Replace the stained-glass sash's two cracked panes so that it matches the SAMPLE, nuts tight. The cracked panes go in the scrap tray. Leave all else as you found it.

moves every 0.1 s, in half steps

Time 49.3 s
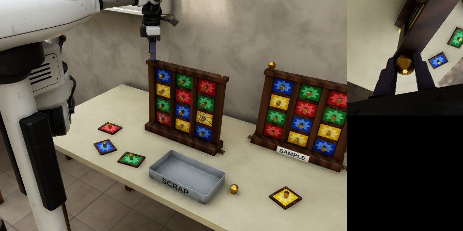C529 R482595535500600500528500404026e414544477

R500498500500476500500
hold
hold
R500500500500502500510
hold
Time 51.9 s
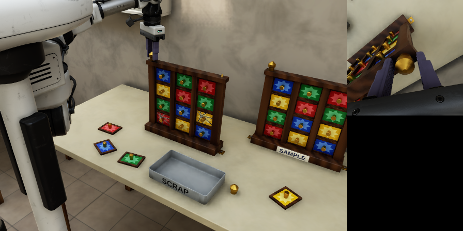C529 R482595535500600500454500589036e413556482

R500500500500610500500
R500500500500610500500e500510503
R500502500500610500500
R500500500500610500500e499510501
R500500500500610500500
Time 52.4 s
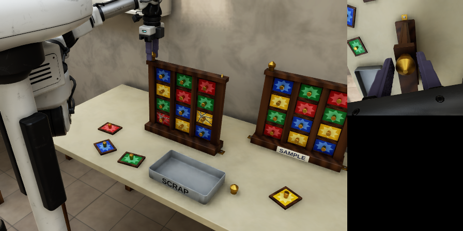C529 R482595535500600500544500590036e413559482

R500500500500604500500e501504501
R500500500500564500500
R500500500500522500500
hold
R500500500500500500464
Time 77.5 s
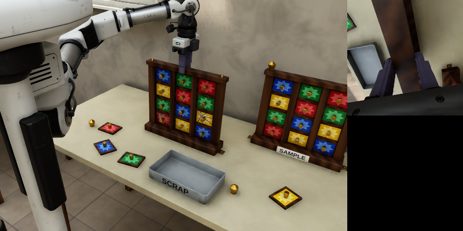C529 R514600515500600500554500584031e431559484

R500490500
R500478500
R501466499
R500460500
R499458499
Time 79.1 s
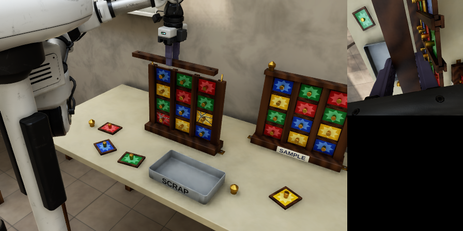C529 R502589503500600500554500584031e418554482

R490508505
R476518508
R454534515
R435550522500498500500e434526492
R417564527500490500500e419532486
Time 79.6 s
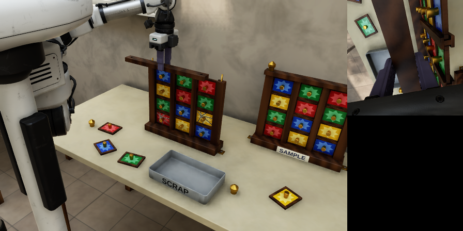C529 R493596506500600500554500584031e408558481

R407572529500484500500e414542482
R403574531500480500500e418542478
R403574531499476501500e422540473
R403574531500476500500e428540470
R401576532500476500500e429542466
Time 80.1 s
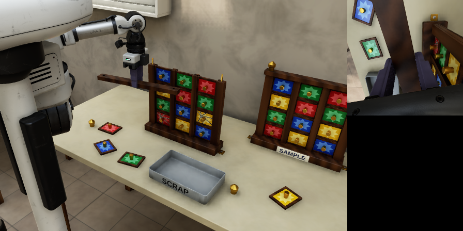C529 R466616515500600500536500593031e386569475

R403574531500476500500e436540464
R404574532500476500500e446534465
R406574533500476500500
R411570536500476500500
R423564538501480501500
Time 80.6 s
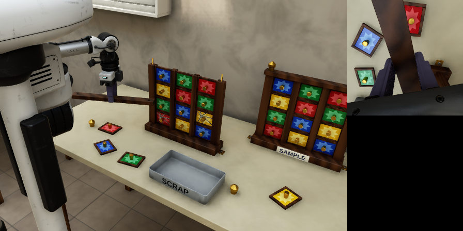C529 R440637524501600499514500599031e372581465

R434560543501482501500e488526489
R446556548500482500500e500518500
R455552553500482500500e507522504
R465548560501484501500
R472546567501484501500
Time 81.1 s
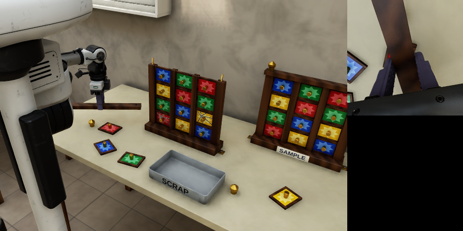C529 R426652538500600499498501600031e372588466

R481546572501486501500
R491542573500488500500
R499550555
R502558534503498500500
R502550515e516518509
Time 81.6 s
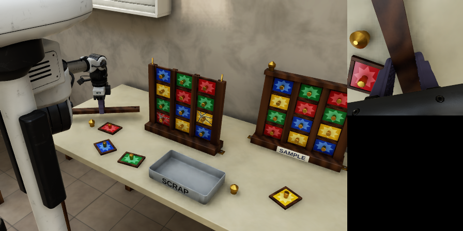C529 R423667553500600499489501599031e384596473

R502536504
R501524501
R501520501500500500521
R500512500
R501504499
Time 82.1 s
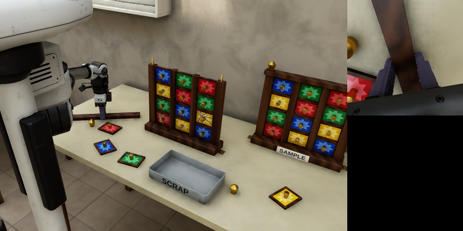C529 R423674554500600500489500599031e386598473

hold
hold
hold
hold
hold
R500488500
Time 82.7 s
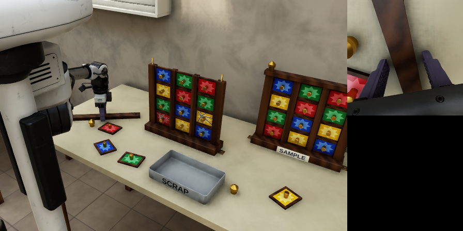C529 R423674554500600500489500599052e386598473

R500472500500500500479
R504448498501504499500
R511430494507514495500
R529428483518532492500e453472474
R548436473526550489500e443478462
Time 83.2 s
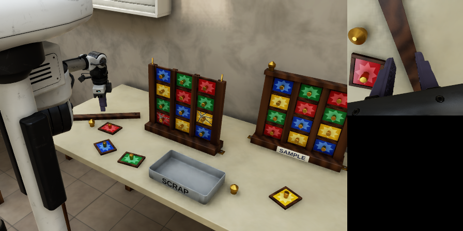C529 R426660552504600507501493600031e379593470

R558444469533562490500e442488456
R559446467539568492500e445496453
R562446467542568495500e451496456
R563446465545566498500e458498460
R562446464548564503500e464498462
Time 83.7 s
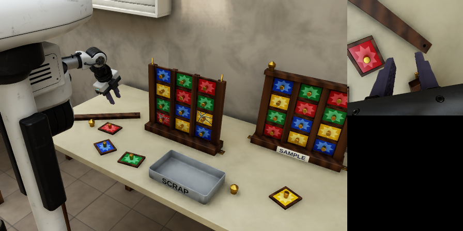C529 R443644543522591535556458572031e365590459

R562444464551562509500e467494465
R562444464554558511500
R560444466555554514500
R560442466556552518500
R560442466561548522500
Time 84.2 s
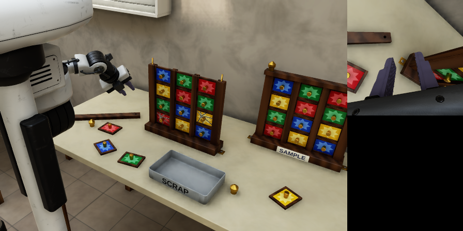C529 R458630534537572559583446513031e359588452

R562442464562544524500
R560440463564540525500
R559440461565536529500
R560440460564530531500
R560440460551520524500
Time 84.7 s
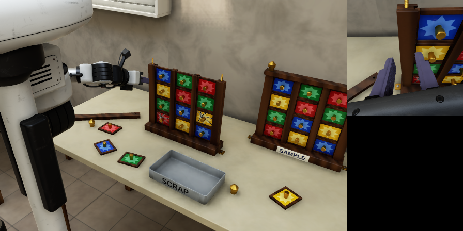C529 R474614524549541577587480455031e360588453

R556444462535512515500
R542460471517506508500e527494530
R526476483e521494522
R509490492
R503498497
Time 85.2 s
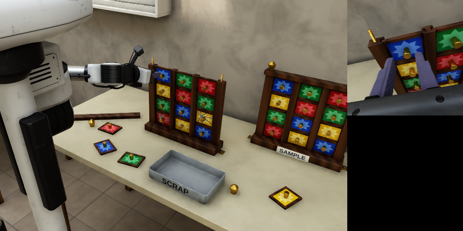C529 R486603516552529580584500445031e365585459

hold
hold
R503506508
R508514515
R516522525
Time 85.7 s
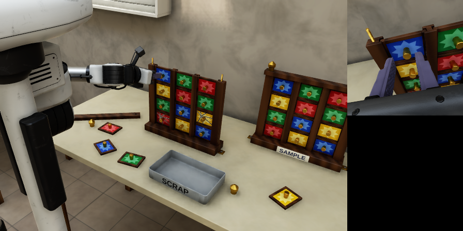C529 R487605518552530580584500446031e366586460

R522526533501500499500
R522522533
R518516527
R514510520
R511506515
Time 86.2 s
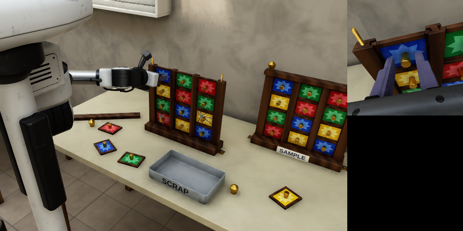C529 R492609525552529580584500446031e372590465

hold
R500500503
R499500501500500500469
hold
R500500500
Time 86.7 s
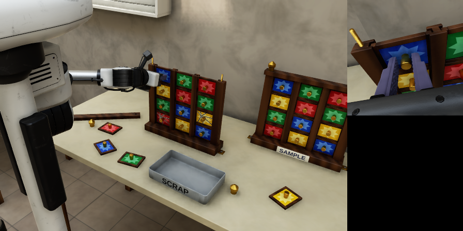C529 R492610526552529580584500446016e372591465

hold
hold
hold
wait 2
R500490500
R500478500
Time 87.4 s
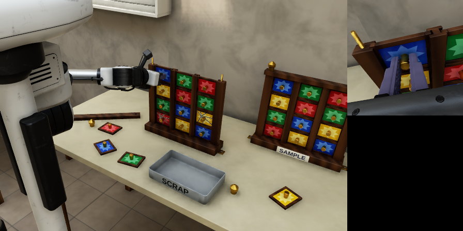C529 R492608526552529580584500446014e372590465

R500460500
R500444500
R501434501
R503434500
R500448500
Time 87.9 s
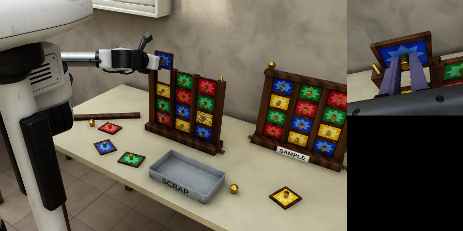C529 R493592526552529580584500446014e373578466

R500468500501498499500
R500486500
R501496501
hold
R500500500
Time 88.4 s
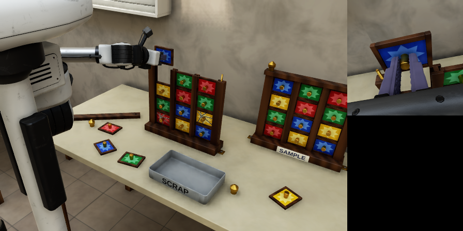C529 R493590526552528581584499446014e373575466

R497500497
R492500491
R485500478
R470506465499500501500
R455516460493500505500
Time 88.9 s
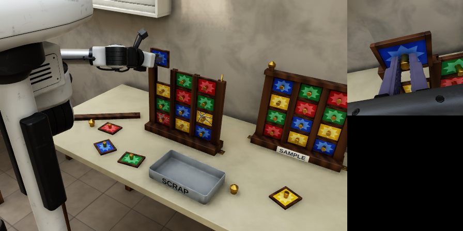C529 R488591521551529581584500446014e369575463

R442538472484500509500
R431562487474500517500
R422582494462500525500e466440445
R415590496454500531500e482418451
R412592493449500533500e495412461
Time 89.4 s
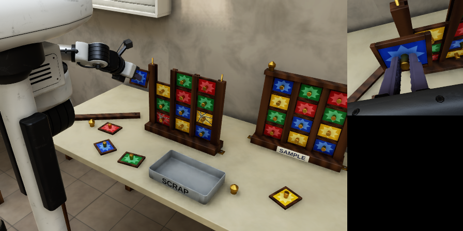C529 R470608517543559568584500446014e359563449

R409590494449500533500e506430476
R409590494449500533500e504480496
R410588492449500533500e503510511
R412588488448500534500e513512525
R410586486448500534500e522506533
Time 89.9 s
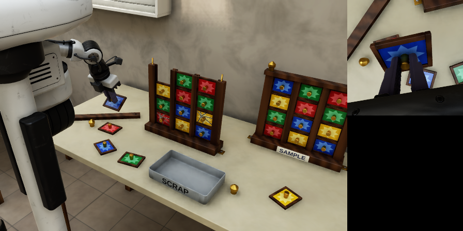C529 R442635515516595527584501446014e360557448

R409584488449502533500e528510538
R407582489449502533500
R407580489452500532500
R415578491456500531500
R432576492466500523500e531538541
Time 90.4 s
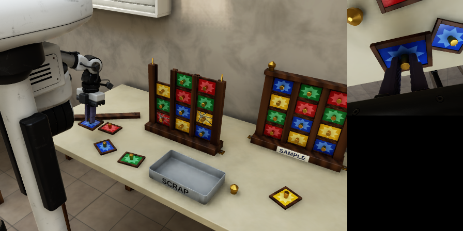C529 R418657512489598482584500445014e368564459

R453572495478500515500e523538531
R476558500e512534519
R492544500
R500532500500500500500
R501524501500500500517
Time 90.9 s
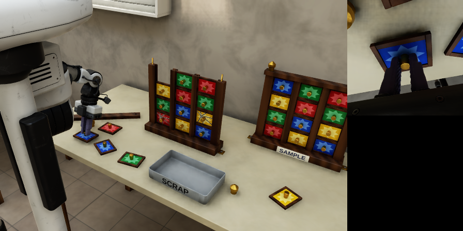C529 R413670512484596476584500445014e371572464

hold
R500504500
hold
hold
hold
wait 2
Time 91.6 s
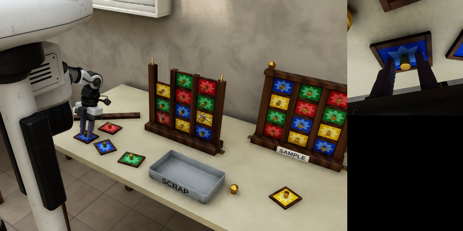C529 R413672512484596476584500445031e371574465

R503486503
R507472507
R522454509505500497500e501468496
R542442510514500491500
R563444508529500483500
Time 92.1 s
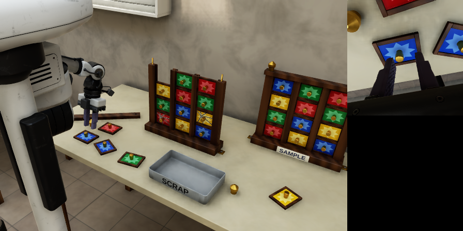C529 R420661514488598484584501445031e371568464

R580454507542500474500
R584458508548500468500e459482455
R584458508550500465500e462486455
R585456507552500466500
R585454507552500466500
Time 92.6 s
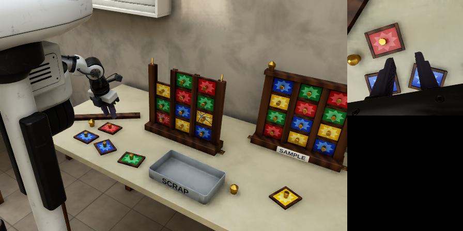C529 R441650516515596525584501446031e362563453

R585452507552500466500
R585450504550500465500
R585448504552502463500e476606481
R582446504553502465500
R580444504552500466500
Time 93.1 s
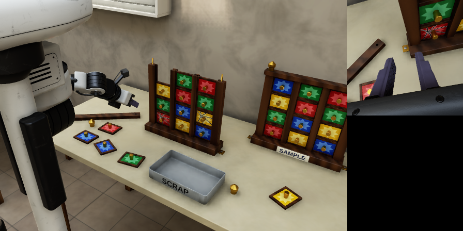C529 R464636517542564564584500445031e356584447

R581444503551500467500
R581446500542498474500
R575452497531498480500e551606518
R556466497518500489500
R535480499
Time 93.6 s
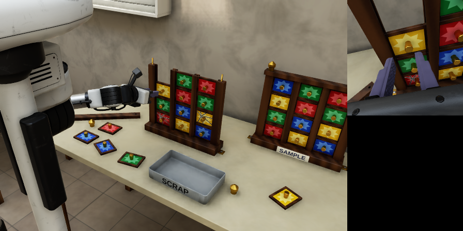C529 R484622516552529580584500445031e365613451

R516492501
hold
R500500500
hold
R501502501
R506506511
R513512522
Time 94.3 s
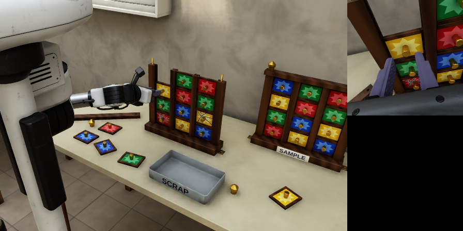C529 R486621516552529580584500445031e368613453

R522518533
R525520538
R522516533
R514510523
R508504512
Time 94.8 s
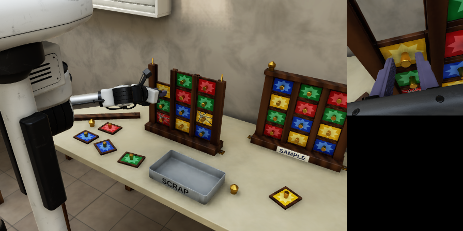C529 R492626525552529580584500445031e373615458

hold
hold
R499500499501500499469
hold
R500500500500500500500
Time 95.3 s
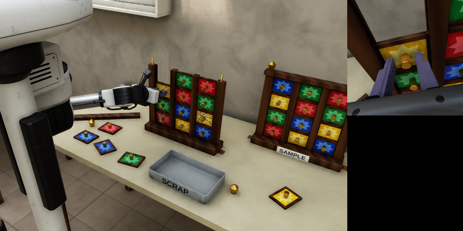C529 R492626526552528580584500445031e374616458

hold
hold
hold
hold
hold
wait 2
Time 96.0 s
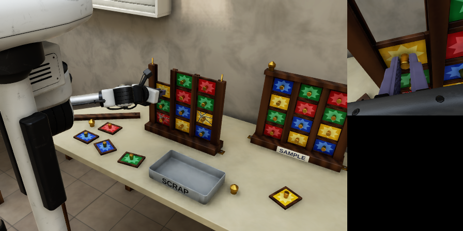C529 R492626526552529580584500445014e374615458

R500488500
R500472500
R500450500e499472513
R500430500
R500412500
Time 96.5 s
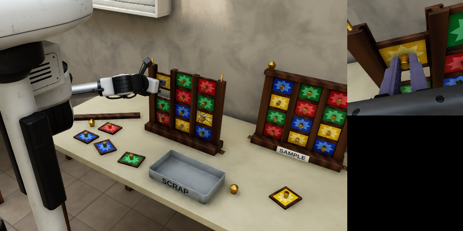C529 R492616526552529580584500445014e374609461

R501400501501498499500
R503402500
R500412500501500499500
R500436500
R500460500
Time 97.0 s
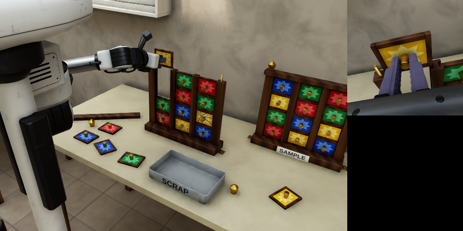C529 R492592526552528581584499446014e374592466

R501482501
hold
R500500500
hold
R499500499
R492500491
R485500478
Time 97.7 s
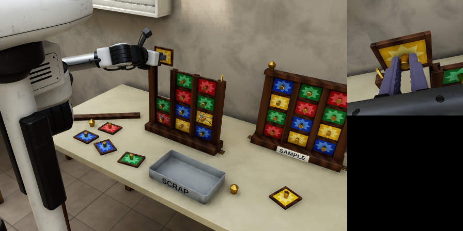C529 R492590525552528581584499446014e373590466

R478508462496500499500
R478522453488498495500e478524477
R486548458468496488500
R498572466449492482500
R503582470438488479500
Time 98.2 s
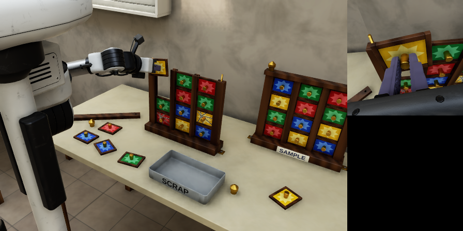C529 R488600515553540575585480451014e370597462

R507584471432484480500
R507584471431478481500
R504584471431474484500
R504584469430470488500
R503582470432468492500
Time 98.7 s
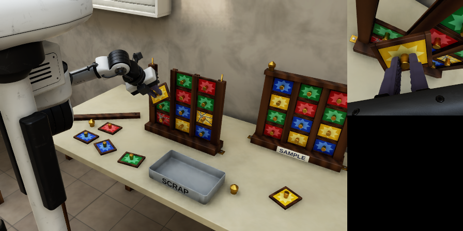C529 R489621508550570551585448489014e376609464

R503582470433464497500
R503580470435462501500
R502578467437460505500
R502578467438458509500
R501578469441456515500e539524513
